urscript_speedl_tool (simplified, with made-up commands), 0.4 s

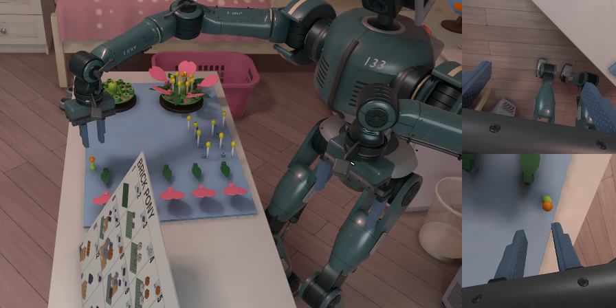R -276 772 1009, 0 100 0, -80 0 -60, 31. L 271 600 656, 0 100 0, -64 0 77, 110. Base. Camera 858, 6 61 79, 99 -10 0

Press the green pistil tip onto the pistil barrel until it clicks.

right: speedl(in_tool([0.042, 0.032, 0.016, 0.00, -0.01, -0.39]), a=5)
right: rq_move(183)
left: speedl(in_tool([0.000, 0.000, 0.000, 0.00, 0.00, 0.00]), a=5)
left: rq_move(0)
set_base([0.000, 0.000, 0.000])
